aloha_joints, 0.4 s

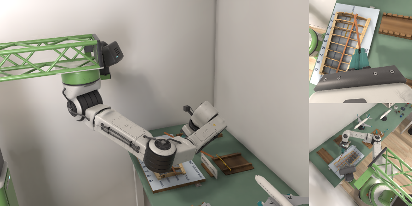R joints 61 73 -92 95 -72 83 -82, 746 30 103, -23 53 -81, 91 41 0, 5. Torso joints 368. Base. Camera 283 -1172 841, 25 89 -39, 96 -29 -5
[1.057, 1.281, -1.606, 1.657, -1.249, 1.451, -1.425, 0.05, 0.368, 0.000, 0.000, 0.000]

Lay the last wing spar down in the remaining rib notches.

[1.274, 1.233, -1.696, 2.086, -1.406, 1.261, -0.997, 0.00, 0.368, 0.000, 0.000, 0.000]
